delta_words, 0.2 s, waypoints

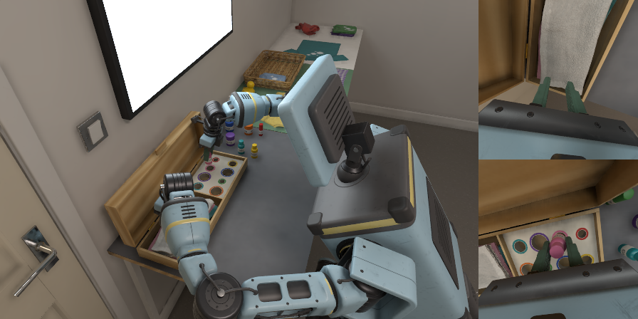R -139 802 986, -20 98 7, 35 1 94, 29. L -217 783 607, -23 97 9, 91 25 -33, 31. Base. Camera 899, -1 64 77, 100 2 0

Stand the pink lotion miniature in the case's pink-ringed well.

R left 1 down 21 near 1 tipaway 0 close 4 L right 0 B500501500
